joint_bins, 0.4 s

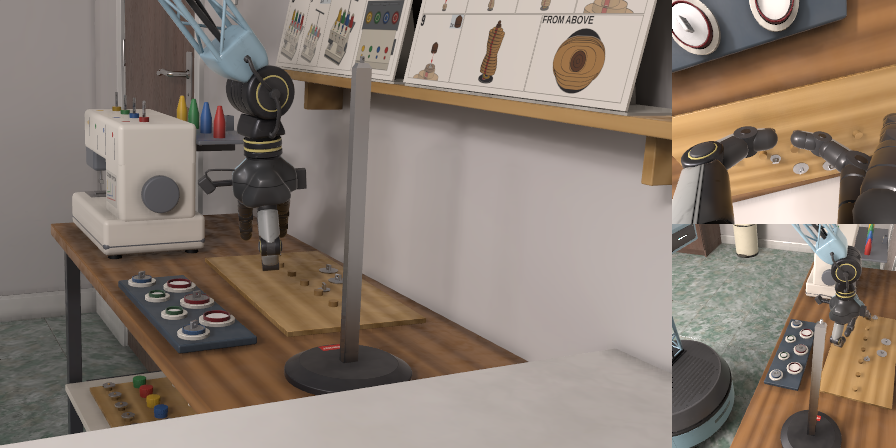R joints 4 57 14 84 -14 35 -66, 851 81 52, 9 7 -99, 17 98 8, 15, tips 0 -20 157, 30 124 157, 0 18 160, -30 124 157. Torso joints 504. Camera 507 -1286 418, 31 93 -21, 95 -31 4

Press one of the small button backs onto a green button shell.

135 149 140 85 114 145 85 25 128 128 128 128 128 128 128 128 128 128 128 128 128
